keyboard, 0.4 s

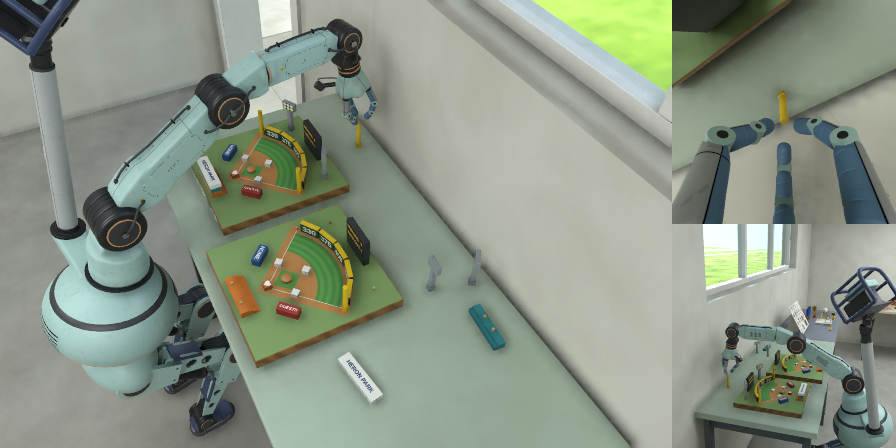R 54 1040 1363, 17 98 4, 53 -12 84, 27, tips 0 -21 147, 19 11 147, -19 11 147. Base. Camera 1154, -1 74 68, 100 1 0

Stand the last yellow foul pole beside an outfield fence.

> f3
